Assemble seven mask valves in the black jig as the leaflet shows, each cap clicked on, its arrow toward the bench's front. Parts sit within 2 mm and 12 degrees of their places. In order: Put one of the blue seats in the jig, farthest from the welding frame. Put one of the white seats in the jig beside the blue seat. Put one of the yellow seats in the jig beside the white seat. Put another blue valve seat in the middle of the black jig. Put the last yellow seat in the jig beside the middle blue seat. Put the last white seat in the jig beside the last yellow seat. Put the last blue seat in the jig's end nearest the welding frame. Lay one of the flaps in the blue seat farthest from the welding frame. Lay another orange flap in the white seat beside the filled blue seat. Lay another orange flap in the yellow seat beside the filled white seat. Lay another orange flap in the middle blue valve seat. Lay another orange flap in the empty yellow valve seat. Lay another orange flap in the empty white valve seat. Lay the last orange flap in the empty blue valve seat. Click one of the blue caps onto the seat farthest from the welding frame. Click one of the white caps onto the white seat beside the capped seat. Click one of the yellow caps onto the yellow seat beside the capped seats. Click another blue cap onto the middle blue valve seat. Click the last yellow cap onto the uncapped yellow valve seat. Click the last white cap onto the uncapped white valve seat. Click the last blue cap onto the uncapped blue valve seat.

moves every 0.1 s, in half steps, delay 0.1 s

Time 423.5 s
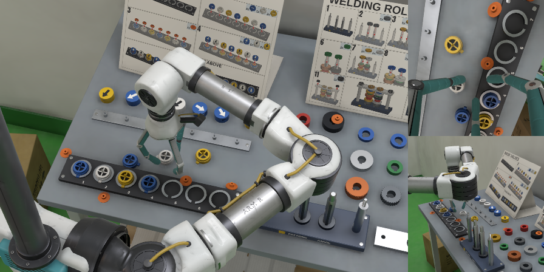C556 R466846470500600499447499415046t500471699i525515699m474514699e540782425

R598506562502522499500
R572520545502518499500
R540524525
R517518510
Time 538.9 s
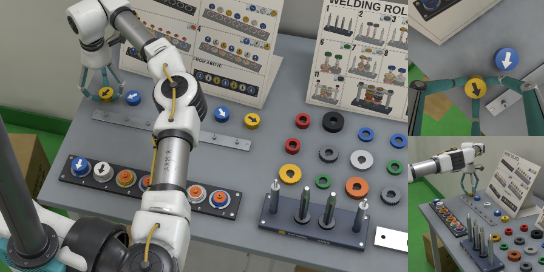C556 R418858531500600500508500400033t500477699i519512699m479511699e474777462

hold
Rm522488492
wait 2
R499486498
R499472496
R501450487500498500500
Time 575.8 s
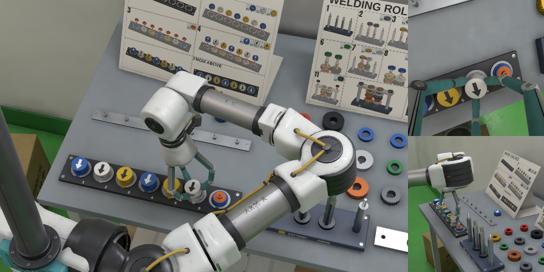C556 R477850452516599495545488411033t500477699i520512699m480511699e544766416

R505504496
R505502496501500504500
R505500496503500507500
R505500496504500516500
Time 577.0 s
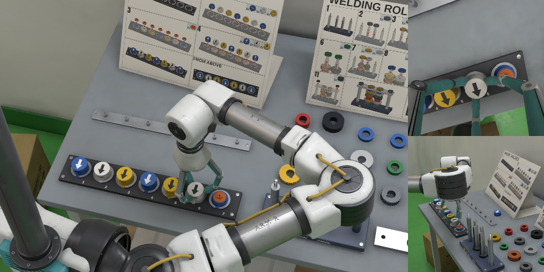C556 R479853452500600500545500411033t500477699i520512699m480511699e552771403

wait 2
R497500499t500526491i467480485m534480485
R497502499t500540482i450470471m551471471
R497508499t500542481i448469468m553469468
R497514499i447469468
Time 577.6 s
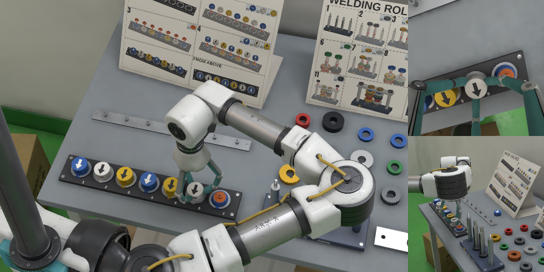C556 R479853452500600500545500411032t500478698i519512699m481512699e552771403

R499520498m553468467
R499524498i447468468m553468468
R499528498
R499528498t500541482i448469469m552469469
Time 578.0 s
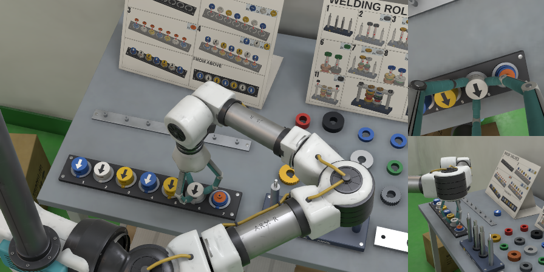C556 R479853452500600500545500411031t500479697i519512698m481512698e552771403

R499528498
hold
hold
R499518498
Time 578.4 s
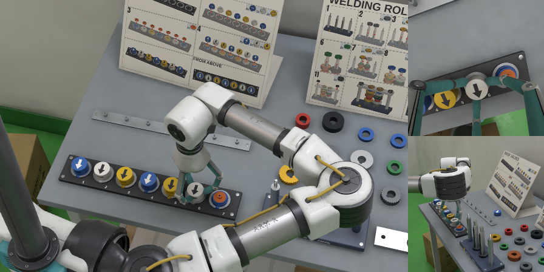C556 R479854452500600500545500411031t500479697i519512698m481512698e552772403

R499510498
R499504498
R499500498t500532488i459475480m541475480
R499500496t500511497i485491496m515491496
Rt500499500i500500501m500501500
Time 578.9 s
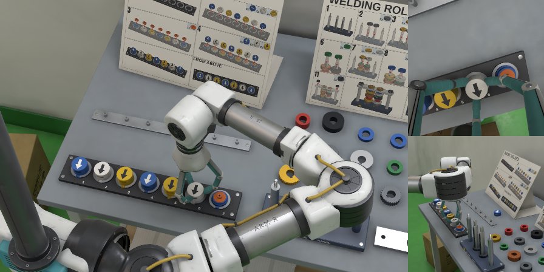C556 R479853452500600500545500411031t500479697i519512698m481512698e552772403

Ri501501500m500501500
R497502499t500499500i501501500m499501500
Rt500499500i501501500m499501500
Rt500496500i504502500m496502500
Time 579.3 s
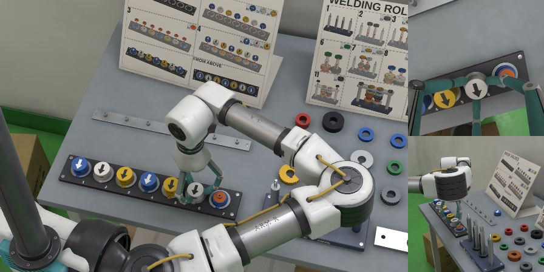C556 R479853452500600500545500411036t500476698i521513699m479514699e552772403

Rt500493501i506503500m494503500
Ri505502500m495502500
Rt500497501
R497494499t500499501m499500501
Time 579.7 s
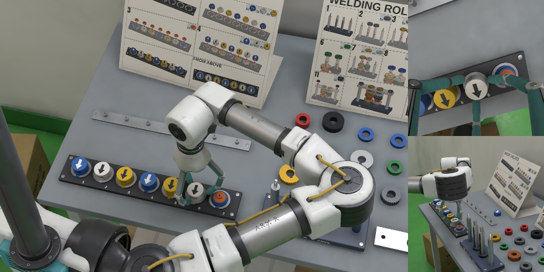C556 R479854452500600500545500411049t500470698i527516699m473516699e552772403

R497476499
R498458501
R500454511e500476494
R505460528500498500500
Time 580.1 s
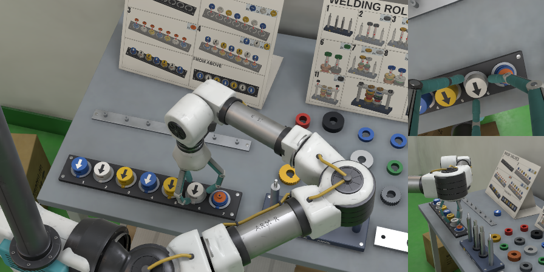C556 R479851452500600500545500411051t500469699i527516699m472517700e552771402

R517476571500496500500t500504499i495497499m506496498
R527488612500494500500t500501500i500499500m501499499
R537496647500494500500m500499500
R543498662500494500500i502501501m498501501e464504571
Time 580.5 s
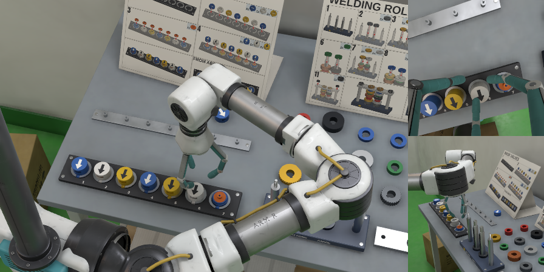C556 R482846461500600500547500412044t500471699i525514698m476514698e550768406

R545498667502494499500e456502578
R545498667504492499500
R543498666504492499500
R541500656
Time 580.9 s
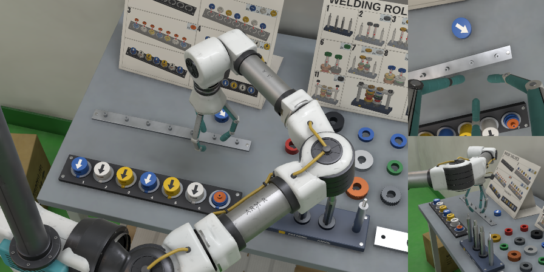C556 R488846485499600499550499413048t500470699i527515699m473515699e543769419

R531512621504496499500
R520526578
R509524539
R504514516
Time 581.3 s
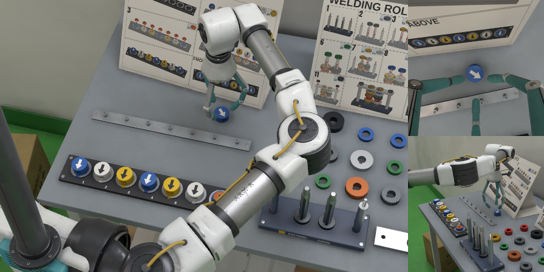C556 R495848510499600499553500415048t500470699i527515699m474515699e534771430

R500504504
hold
hold
hold
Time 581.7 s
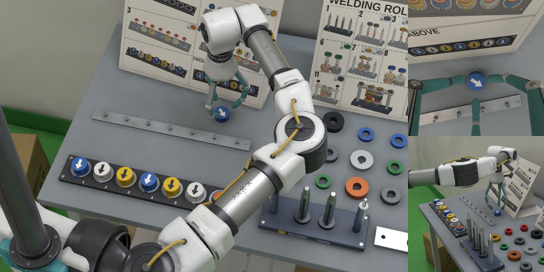C556 R496850512500600500553500415048t500470699i527515699m474515699e533772431

R497516499499498498500
R497532499
R497540499
R497534499500500500500t500501500i498499500m501499500
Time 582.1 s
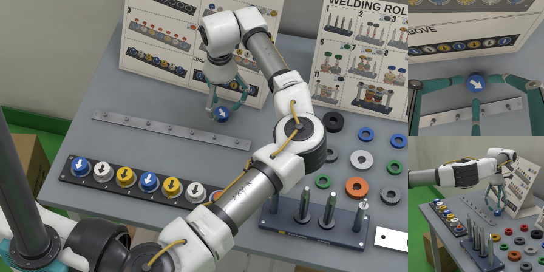C556 R496853512500600500553500416048t500470699i527515699m474515699e533773432

R497524499t500504499i494497499m506497499
R497516497t500501500i499499500m501499500
Rt500505499i494496498m506497498
Rt500499501i502501501m498501501
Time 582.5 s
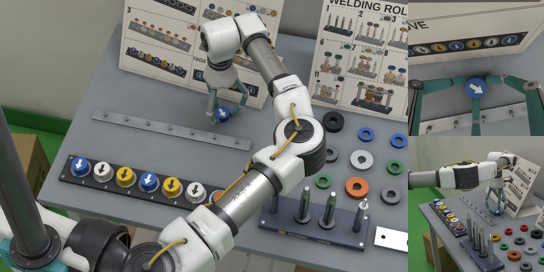C556 R496858512500600500553500415042t500472699i523513699m477513699e533776432

R497498499
Ri502501501m500500501
Rm504498500
hold
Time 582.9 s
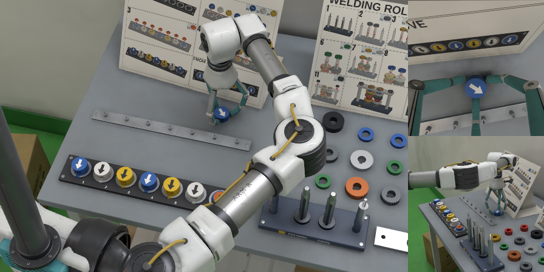C556 R496858512500600500553500415043t500472700i524514700m477513700e533776432

Rm505497500
Rm504497500
Rm504497500
Rm504498500
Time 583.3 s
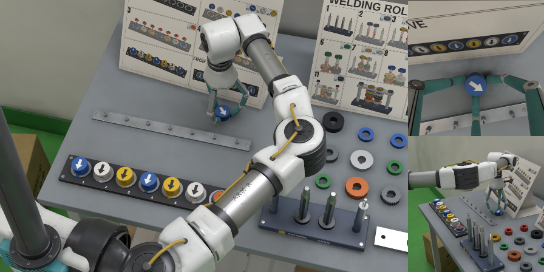C556 R496858512500600500553500415039t500472700i524514700m482510700e533776432

Rm505498500
Rm505498500
Rt500504499i496498499m503498499
Rt500508498i491495498m507495497
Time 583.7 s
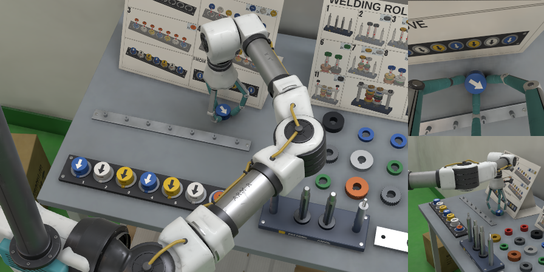C556 R496858512500600500553500415036t500471700i524514700m487508700e533776432

Rt500510498i489494497m509494496
Rt500511497i488492496m511493495
Rt500512497i486491496m513492495
hold
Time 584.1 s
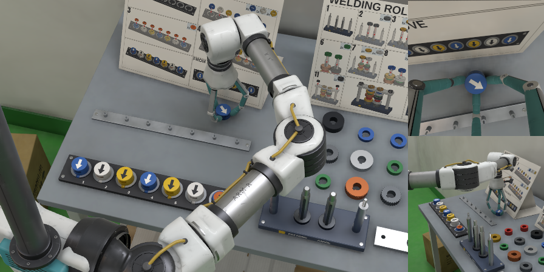C556 R496858512500600500553500415032t500473699i522513699m488508699e533776432

Rm512491495
Ri487490496
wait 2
R497486499
R497472497
R497448488500504500500
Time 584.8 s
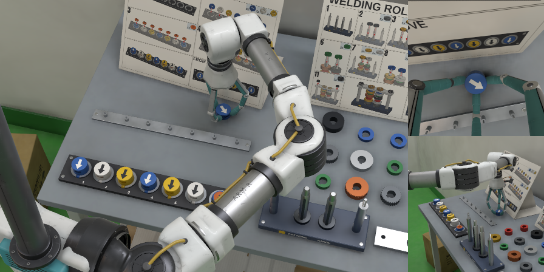C556 R496857512500600500553500415032t500473699i522513699m488508699e533776432

R496434474500510500500
R494432438500522500500e532462457
R490442400500534500500
R489462371500542500500
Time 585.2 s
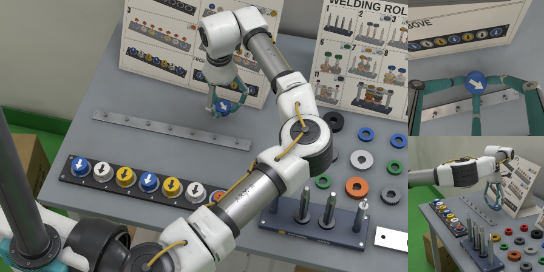C556 R496849509500600500549500413032t500473699i522513699m488508699e536771429

R490480356500548500500t500512497i486489495
R488492352498550501500t500514496i484488494m514489494
R487496350498552501500t500516496i482487494m516488493
R487498350498552501500t500517495i481486493m517488492e547498402
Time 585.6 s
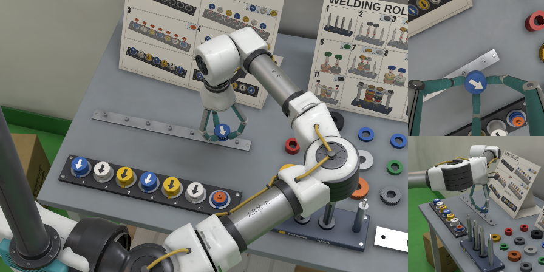C556 R494844484500600501522501402032t500473699i522513699m488508699e546768414

R487498350498552501500e542496399
R489498354496550501500
R488500363496546501500
R490508394496536501500
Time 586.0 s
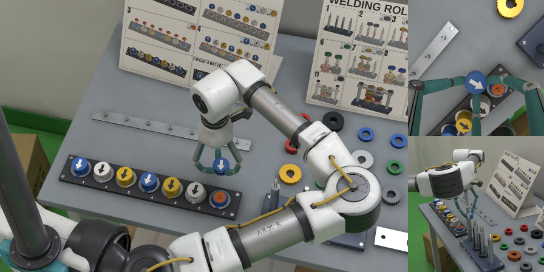C556 R493844459500600501493501400031t500473699i522513699m488508699e553767397

R491516428498524501500
R494516464
hold
R496502495497502499500
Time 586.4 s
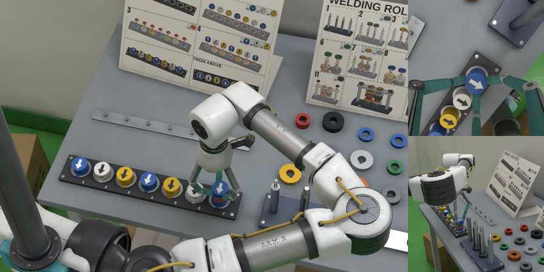C556 R492846448500600501480501402031t500473699i522513699m488508699e556769388

hold
hold
hold
R491506499498500490500
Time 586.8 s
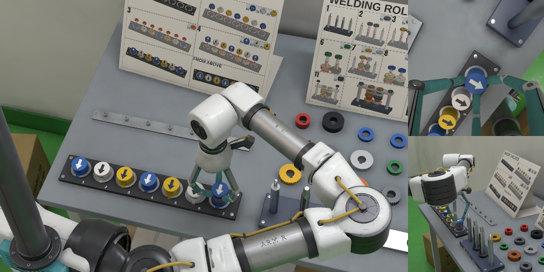C556 R492847447500600500479500402031t500473699i522513699m488508699e556769388

R486514501497500482500
R482518503494500474500t500516496i481485493m516487493
R484518504493500473500
R487514501494500479500
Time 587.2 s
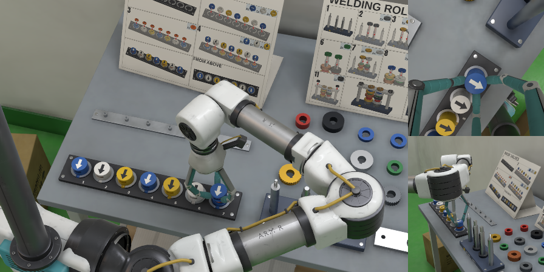C556 R491849448510599497479499402031t500473699i522513699m488508699e554768395

R494510500
R499506498
R505502496
R507500495501500504500
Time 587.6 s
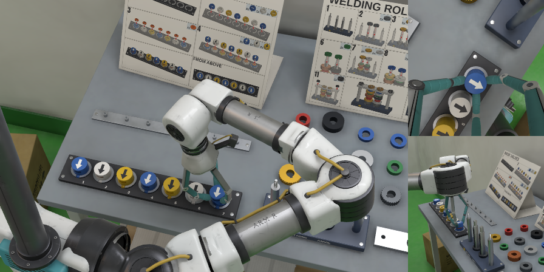C556 R490851448517598495479499402031t500473699i522513699m488507699e551767403

R505500496503500507500
R505500496505500513500e520510449
R506502498506500519500
R506502498506500521500
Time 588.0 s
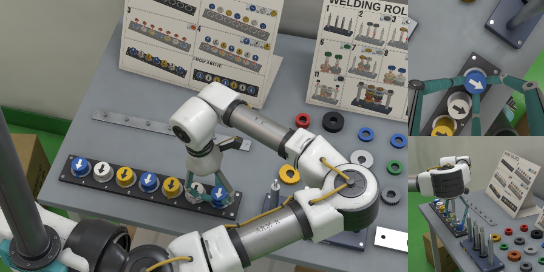C556 R491851447512599497479499402031t500473699i522513699m488507699e553768399

R506502498506500521500
R501502497504500516500
hold
Ri482484492m515488493
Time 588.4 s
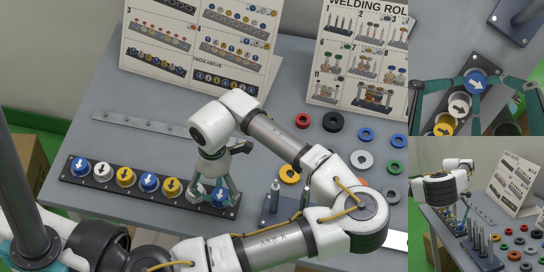C556 R492852447501600500479500402031t500473699i522513699m488507699e556771389

hold
hold
Rt500514496i485487494m512490495
Rt500522493i476482490m521485490
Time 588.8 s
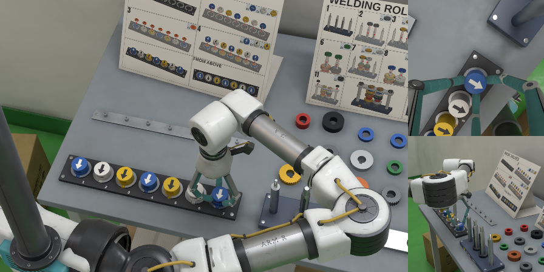C556 R492852447500600500479500402032t500473699i522512699m488507699e556771388

R497500499t500533488i464475482m533478482
R497504499i463474481m534478481
R497510499
R497514499m533477482
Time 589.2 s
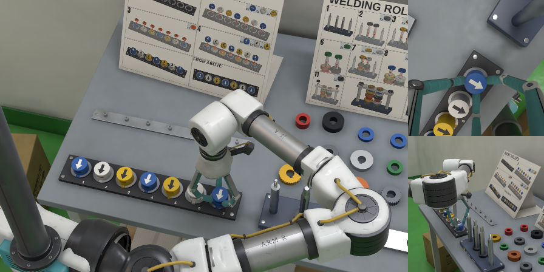C556 R492853447500600500479500402030t500473698i522512698m489507698e556771388

R498520501t500535488i461472480m535475480
R498524501t500539485i456469475m540473475
R500526500t500543483i449471472m547472469
R500526500t500545481i447469469m549470466
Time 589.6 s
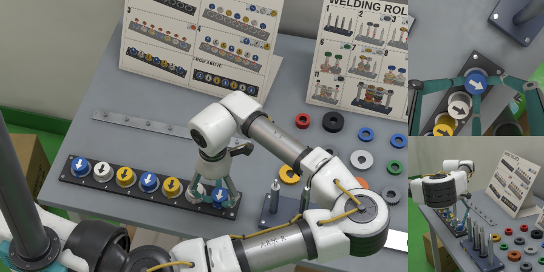C556 R491853447501600500479500402030t500474698i521513698m489507698e556772389

Ri447469470m548470467
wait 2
R501514497
R500506496
R500502496
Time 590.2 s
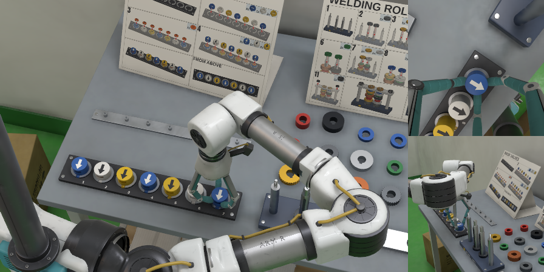C556 R491854448501600500479501402029t500475697i520515698m490509697e556772389

R499498496t500533488i459474480m538476478
Rt500512497i485491496m514491495
R499500496500502500500t500499500i501500500m500500501
Rt500499500i501501500m500501500
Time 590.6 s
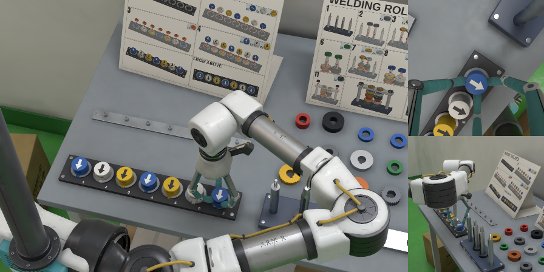C556 R491853448500600500479500402030t500475697i520515699m489509698e556772388

Rt500499500i501501500m500501500
Rt500499500i501501500m499501499
Rt500496500i504502500m495502500
R497498499t500493501i505501500m487505500
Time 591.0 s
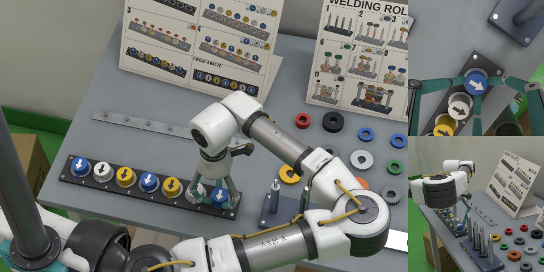C556 R492854447500600500479500402036t500472697i522516699m487511698e556772388

Rt500493502i504499501m486506501
Rt500498502m490504501
Rt500502501m496501501
R497490499t500503500
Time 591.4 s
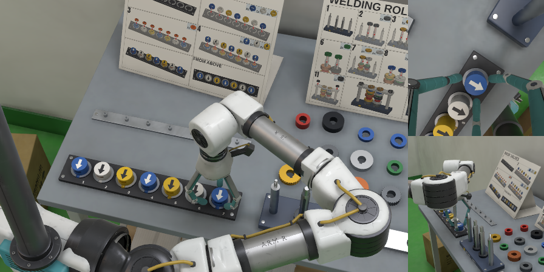C556 R492854447500600500478500402053t500465699i528517700m473516699e556772388

R500478500t500502500e502488488
R503452501e499478487
R505426502t500499500i502501500m499501500e500468483
R505406502
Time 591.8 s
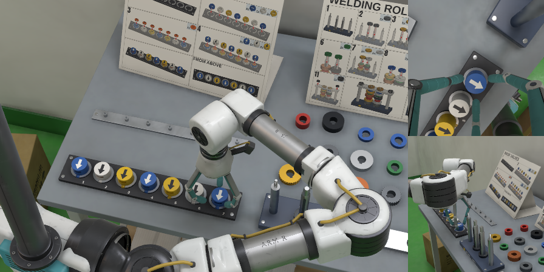C556 R492852447500600500478500402052t500468700i527516700m472516700e556770388

R505404502
R503422501m499500500
R501446502
R500470500
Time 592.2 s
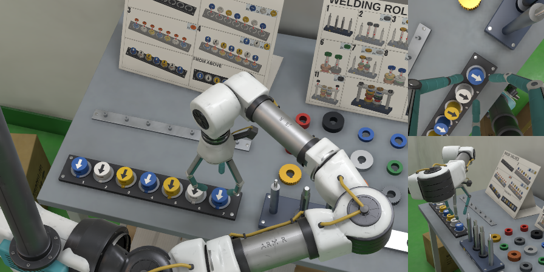C556 R493836448500600500478500402054t500466700i529517700m471517700e556765386

hold
hold
R497498499
hold
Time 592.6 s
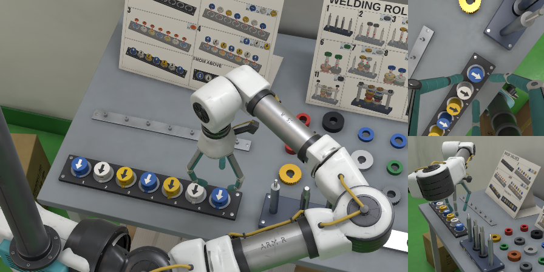C556 R494833448500600500478500402055t500466700i529517700m471517700e556764386

hold
hold
hold
hold
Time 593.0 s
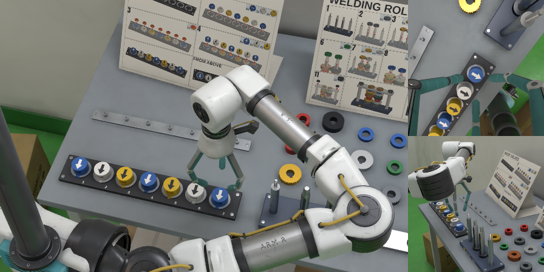C556 R494833448500600500478500402055t500466700i529517700m471517700e556764386

hold
hold
hold
hold
